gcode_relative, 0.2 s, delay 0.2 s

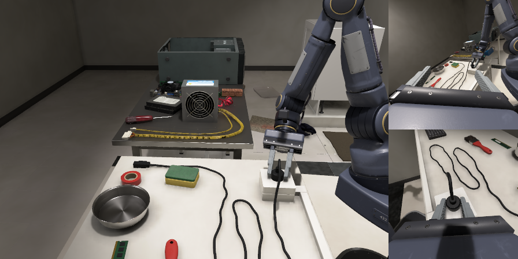R 309 -327 68, 68 38 -63, 48 -88 0, 34. L 445 63 296, -2 -100 -7, -92 5 -38, 110. Camera 937 66 567, -57 -69 -45, -77 64 -2

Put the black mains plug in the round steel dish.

T1 G91 G1 X-1.1 Y0.5 Z17.1 A0.0 B0.0 C0.0 S0.4
T2 G91 G1 X-0.6 Y-0.2 Z0.7
